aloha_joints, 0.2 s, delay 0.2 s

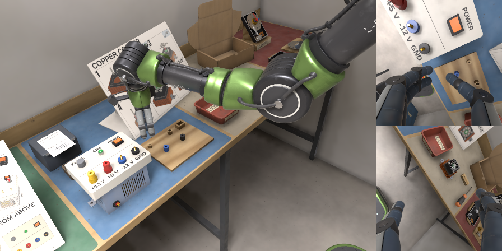R joints -14 -3 116 20 -113 31, 491 -79 217, 57 14 -81, 80 -30 51, 126, tips 0 -75 146, 12 74 147, -12 74 147. L joints 29 29 66 25 -74 128, 609 474 157, -13 5 -99, 92 -36 -14, 24, tips 0 21 146, 12 -20 146, -12 -21 146. Torso joints 826. Base. Camera -30 727 703, 66 -41 -63, -57 -82 -7
[0.498, 0.500, 1.159, 0.433, -1.296, 2.234, 0.19, 0.000, 0.021, 0.146, 0.012, -0.020, 0.146, -0.012, -0.021, 0.146, -0.252, -0.046, 2.033, 0.347, -1.964, 0.548, 1.00, 0.000, -0.075, 0.146, 0.012, 0.074, 0.147, -0.012, 0.074, 0.147, 0.826, 0.000, 0.000, 0.000]

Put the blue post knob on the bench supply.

[0.374, 0.480, 0.981, 0.386, -0.953, 2.441, 0.19, 0.000, 0.021, 0.146, 0.012, -0.021, 0.146, -0.012, -0.020, 0.146, -0.253, -0.046, 2.033, 0.348, -1.964, 0.548, 1.00, 0.000, -0.075, 0.146, 0.012, 0.074, 0.147, -0.012, 0.074, 0.147, 0.826, 0.000, 0.000, 0.000]
